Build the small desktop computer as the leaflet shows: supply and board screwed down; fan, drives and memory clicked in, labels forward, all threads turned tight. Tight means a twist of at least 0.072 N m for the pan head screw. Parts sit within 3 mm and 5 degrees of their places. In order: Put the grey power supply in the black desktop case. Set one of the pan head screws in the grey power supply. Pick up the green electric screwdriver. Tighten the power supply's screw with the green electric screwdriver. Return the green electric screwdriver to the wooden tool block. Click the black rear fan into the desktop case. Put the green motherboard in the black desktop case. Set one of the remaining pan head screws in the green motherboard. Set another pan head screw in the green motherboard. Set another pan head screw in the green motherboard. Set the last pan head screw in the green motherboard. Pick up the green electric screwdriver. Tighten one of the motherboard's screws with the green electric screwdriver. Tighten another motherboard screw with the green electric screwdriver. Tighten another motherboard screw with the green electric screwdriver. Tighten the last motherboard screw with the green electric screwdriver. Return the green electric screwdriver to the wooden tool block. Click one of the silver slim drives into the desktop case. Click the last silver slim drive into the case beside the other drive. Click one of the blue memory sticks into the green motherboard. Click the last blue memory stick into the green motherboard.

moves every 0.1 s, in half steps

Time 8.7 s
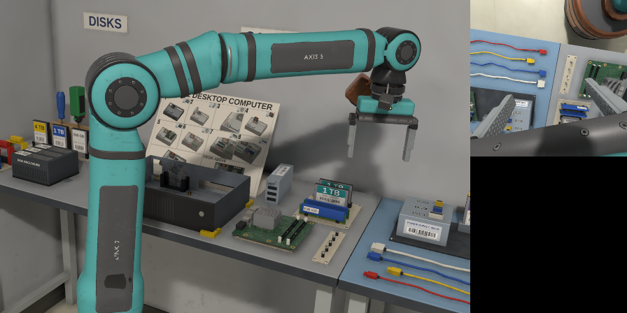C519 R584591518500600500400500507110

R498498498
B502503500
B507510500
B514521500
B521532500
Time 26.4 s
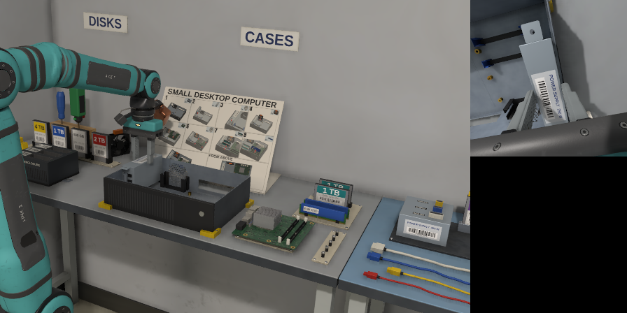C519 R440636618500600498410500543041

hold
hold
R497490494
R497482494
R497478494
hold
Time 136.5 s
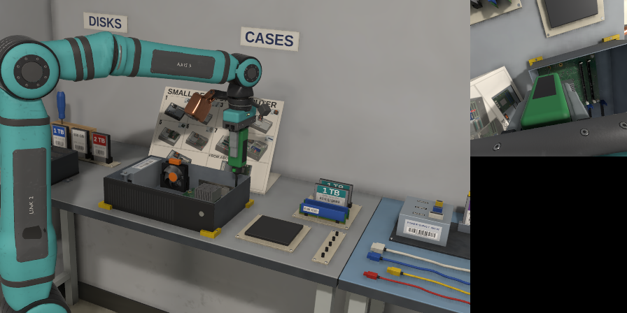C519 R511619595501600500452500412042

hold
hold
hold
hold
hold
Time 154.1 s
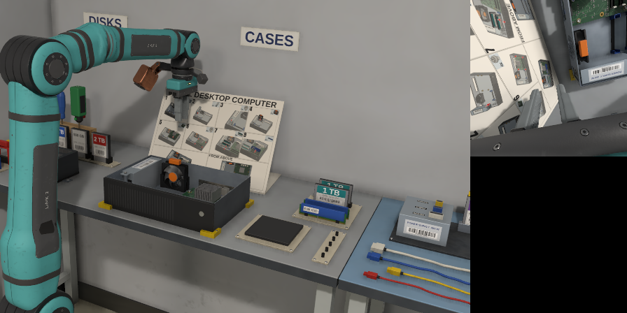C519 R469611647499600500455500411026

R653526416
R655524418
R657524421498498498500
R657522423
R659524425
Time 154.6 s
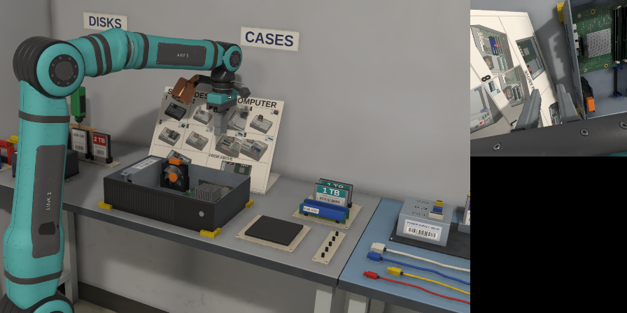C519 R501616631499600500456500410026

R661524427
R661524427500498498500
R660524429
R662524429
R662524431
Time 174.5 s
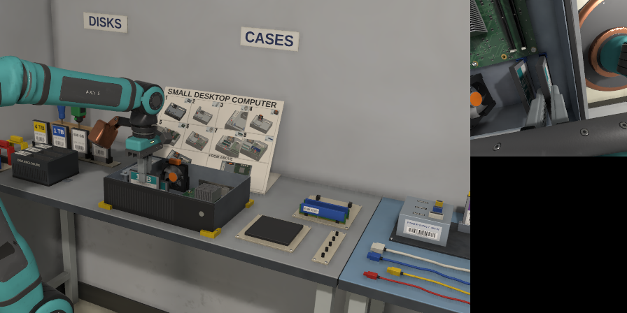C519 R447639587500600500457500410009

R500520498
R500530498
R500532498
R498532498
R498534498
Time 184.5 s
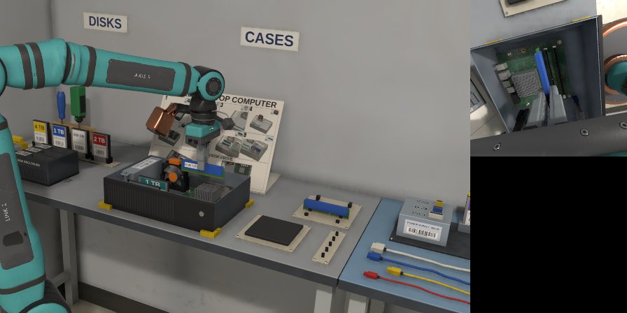C519 R485628583501600500456500410006

R484588501
R496588498
R498574498
R498546498
hold
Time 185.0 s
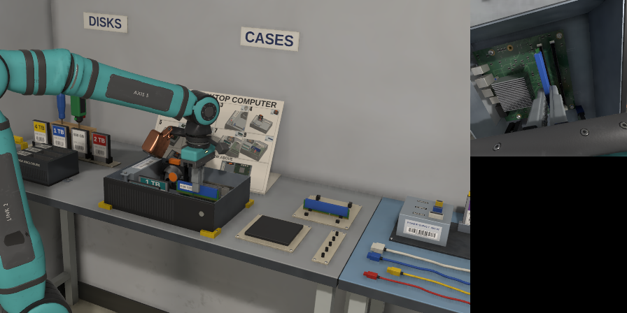C519 R483644584500600500457500410006

hold
hold
hold
R500510498
R500524498
R500536498
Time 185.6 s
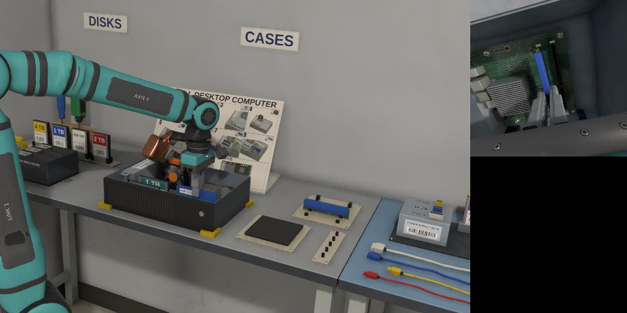C519 R484647584500600500457500410006

R500536498
R498534498
R498534498
R498526498
R498522498500500502500
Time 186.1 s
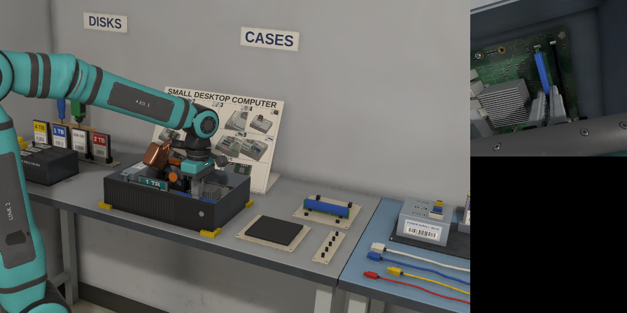C519 R484652584500600500456500410006

hold
hold
hold
R498506500
R498496500
R498494500
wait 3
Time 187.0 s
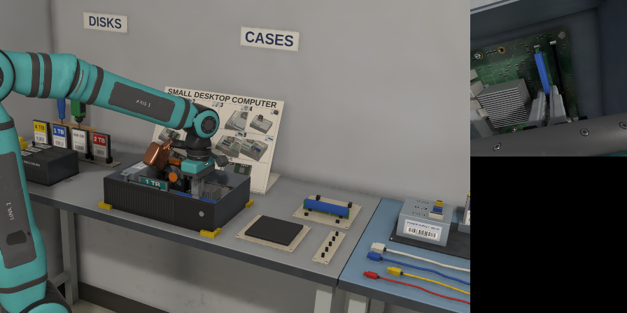C519 R484652584500600499457500410006

R498494498502500500510
R498494498502500500507
hold
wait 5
R500498498
hold
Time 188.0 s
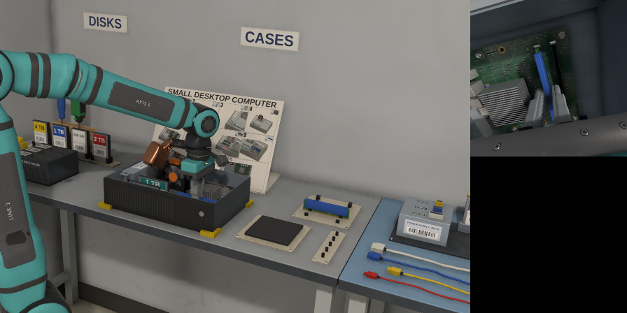C519 R484651583500600500457500410013

hold
R498478498
R498456500
R498420500
R500400500
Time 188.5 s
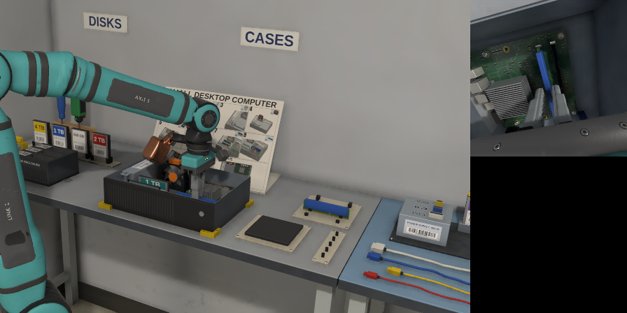C519 R484646584500600500457500410013

R504394498
R512408497
R540434499
R574460500500500500508
R614486503
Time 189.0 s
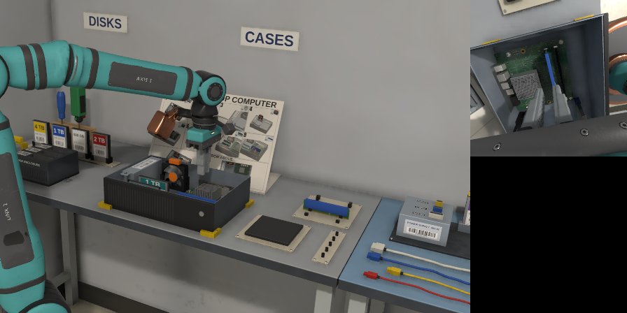C519 R489629584500600500457500410021

R642502504
R658514503
R664518501
R666520502
R666520504
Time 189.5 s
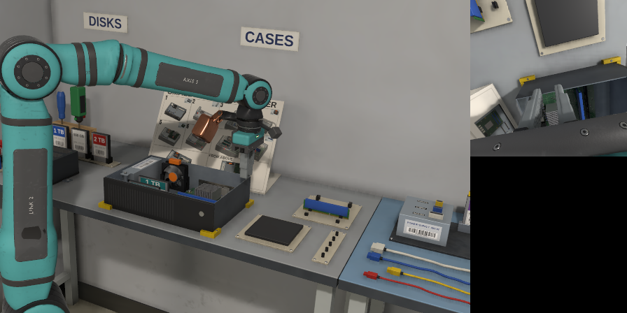C519 R520631585499600500457500410021

R666520504
R666520504
R666520504
R664522503
R652528502
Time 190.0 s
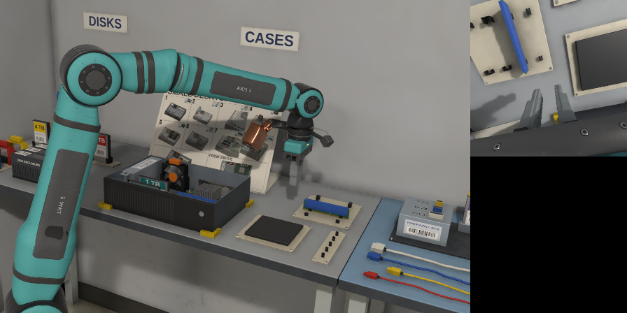C519 R554636586499600500457500410021

R634534501
R598538502
R564538501
R530526500
hold
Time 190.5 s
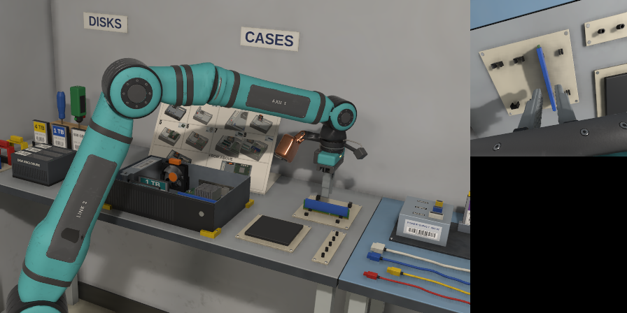C519 R574644587499600500457500410021

hold
hold
R498510498
R498524498
R498536498
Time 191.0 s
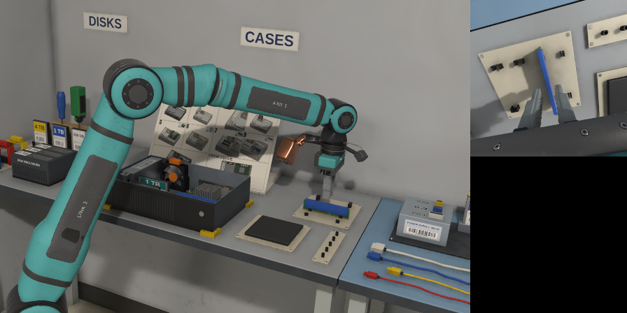C519 R575646587500600500457500410021

R498540498498500500500
R498538498
R498534500
R498522500
hold
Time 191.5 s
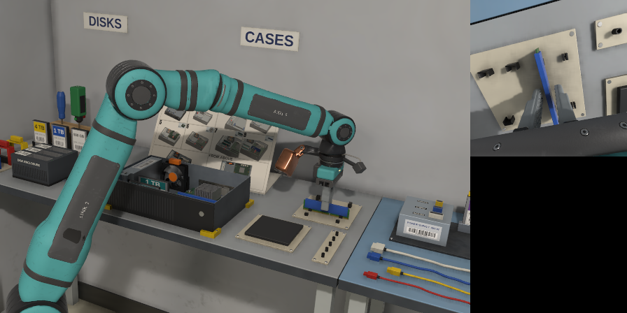C519 R575654587500600499457499410021

hold
R498496498500500498479
hold
hold
hold
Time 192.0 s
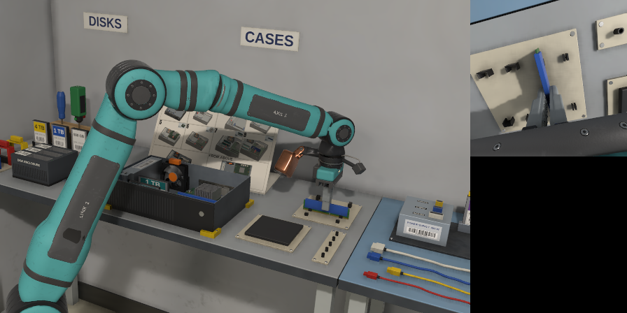C519 R575654587501600499457500410006

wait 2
R498476498
R496452498
R488428497502502500500
R474420496502510500500
R442426493500534500500
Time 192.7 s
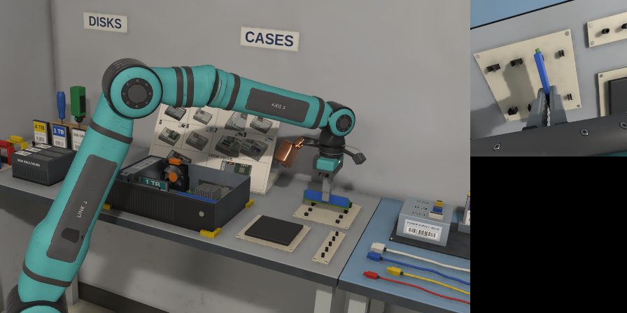C519 R573645587500600500455500411006

R412438493500560500500
R392452491500584500500
R389466489500596500500
R397476489500600500500
R402480490500602500500
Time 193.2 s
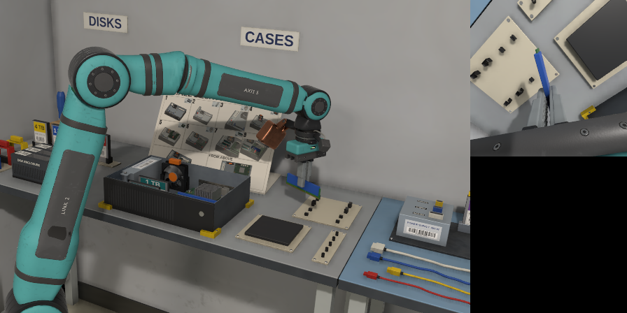C519 R554636585501600499415500447006

R408482490502602500500
R410482491502604500500
R412480491502604500500
R410480493500604500500
R410482491500602500500
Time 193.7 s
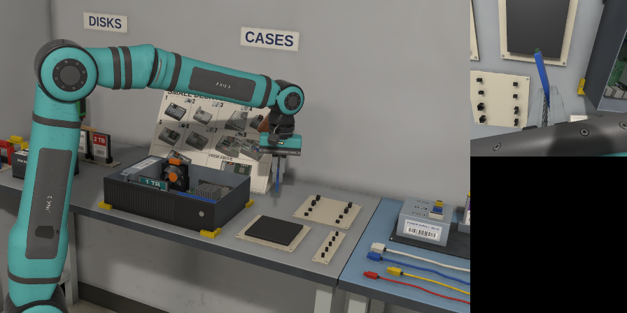C519 R536633583500600499401500517006

R410482491500602500500
R410482491500602500500
R410482491500604500500
R410482493500604500500
R410480491500604500500
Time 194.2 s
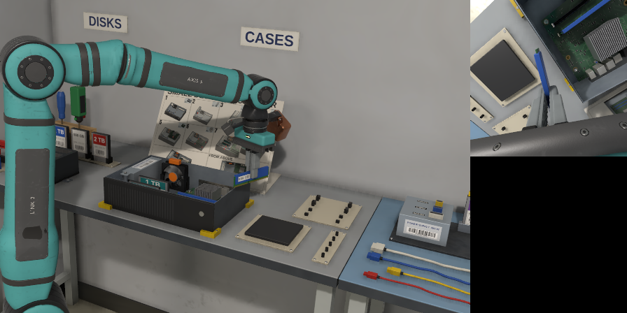C519 R518630582500600499438500578006

R410482491500602500500
R410482491500602500500
R406482492500602500500
R400480492500602500500
R386484491500594500500
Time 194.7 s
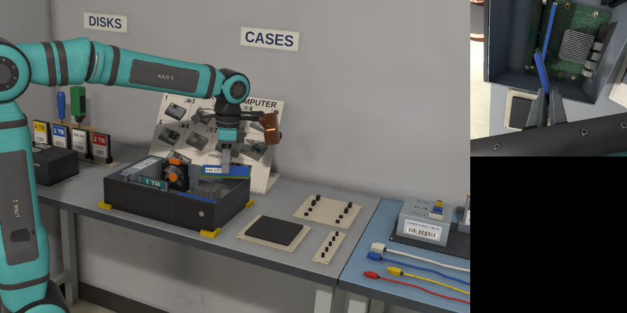C519 R500627580500600500506500600006

R381492488500582500500
R397512489500556502500
R426536492500530502500
R460568495
R482588497
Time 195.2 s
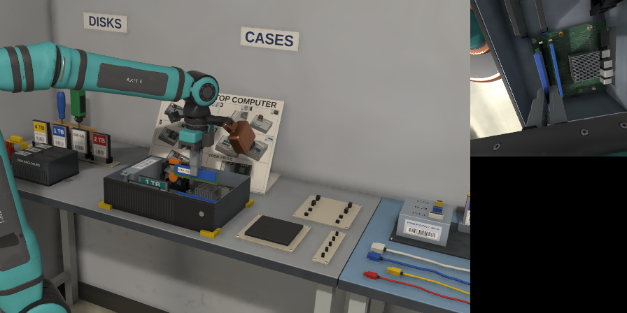C519 R482631579499600500543500590006

R494590498
R498576498
R500546498
hold
hold
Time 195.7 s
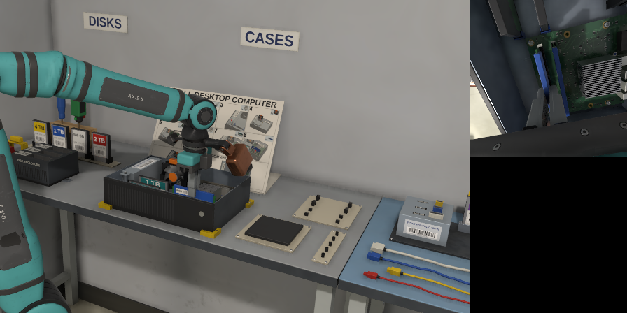C519 R481645579499600500543501590006

hold
hold
R498512500500502500500
R498526500
R498536500502502498500
R498536498502502498500
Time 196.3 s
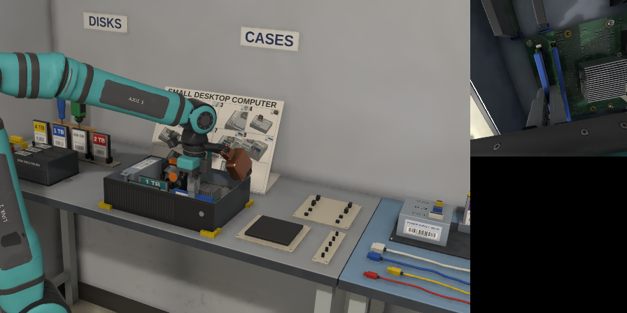C519 R481648579499600500544501590006

R498534498
R498534498
R498528498
hold
hold
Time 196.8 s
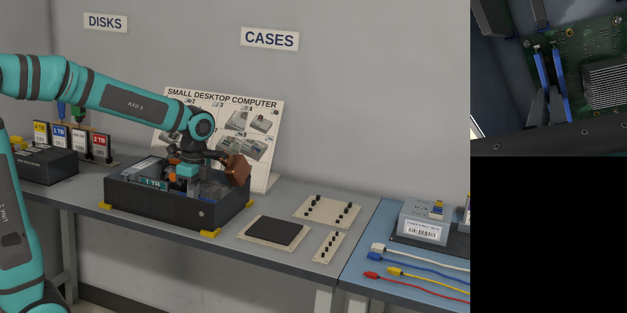C519 R481652579500600501544499590006

hold
R498506498
R498496498
hold
R498494498
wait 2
R498494498500500502510
R498494498500500502507
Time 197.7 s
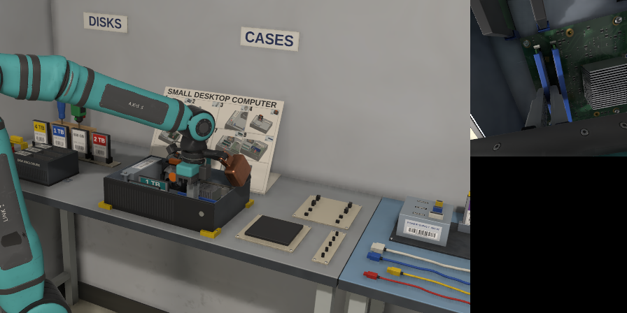C519 R481652579500600501544500590016

hold
hold
hold
hold
R500478500
R500454500
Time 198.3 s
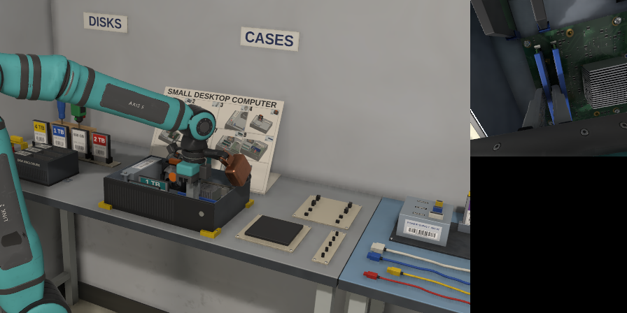C519 R481651579499600500544500590013

R500414500
R496382498
R488354497
R474342498500500498540
R450350498498500498540
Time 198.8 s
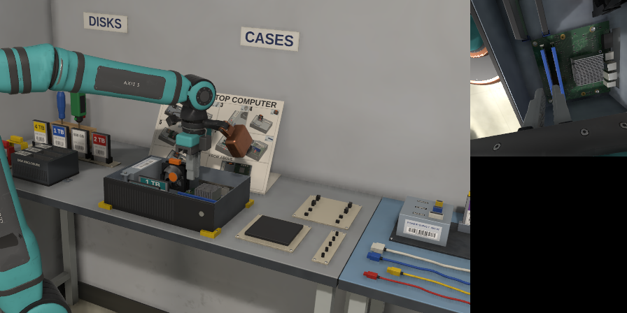C519 R480628579499600501544500590016

R430370498498500498540
R428402498498500500540
R440432497500500500523
R464462499
hold
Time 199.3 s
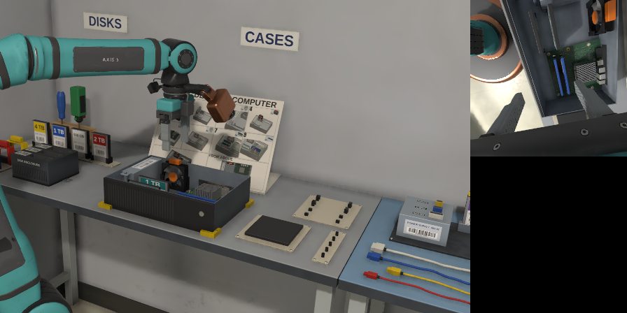C519 R468609579501600500544500590079

R494494498
hold
hold
hold
hold
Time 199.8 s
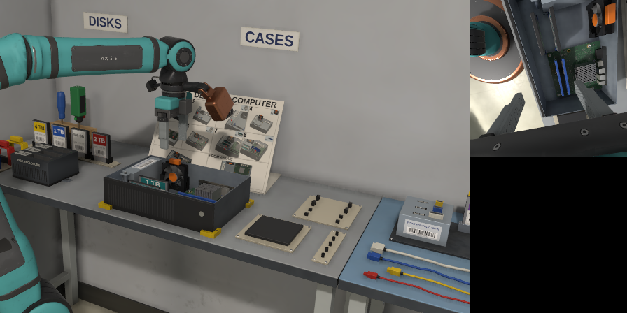C519 R467608579501600500544500590079

hold
hold
hold
hold
hold
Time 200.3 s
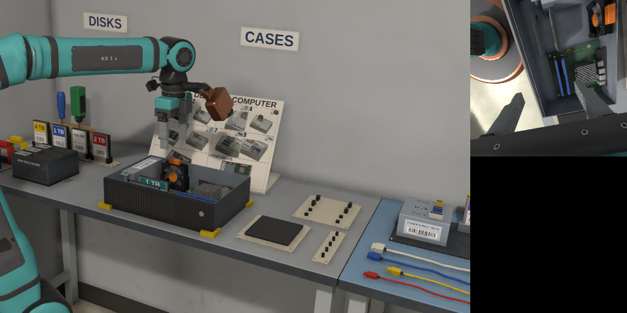C519 R467608579500600500544500590079

done
